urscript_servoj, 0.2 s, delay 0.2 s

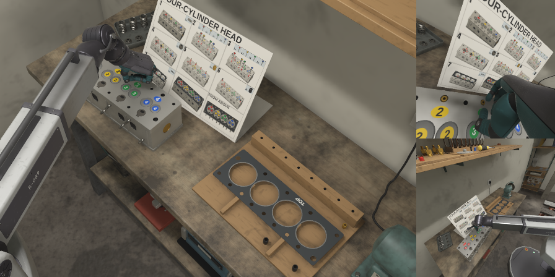R joints -44 88 166 -25 -70 59, 603 450 120, -12 3 -99, 98 -17 -12, 3, tips 18 31 104, 18 64 105, 7 36 87, -9 31 78, -18 32 70. Torso joints 708. Base. Camera 266 -555 1274, 29 51 -81, 87 -50 0
servoj([-0.7639, 1.5318, 0.166, -0.4372, -1.2288, 1.0296])
rq_move(246)
set_thumb([0.018, 0.031, 0.104])
set_index([0.018, 0.064, 0.105])
set_middle([0.007, 0.036, 0.087])
set_ring([-0.009, 0.031, 0.078])
set_little([-0.018, 0.032, 0.070])
set_torso([0.708])
set_base([0.000, 0.000, 0.0000])

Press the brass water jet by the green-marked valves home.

servoj([-0.7566, 1.5178, 0.169, -0.3982, -1.2372, 1.0150])
rq_move(247)
set_thumb([0.017, 0.031, 0.103])
set_middle([0.007, 0.035, 0.086])
set_ring([-0.009, 0.031, 0.077])
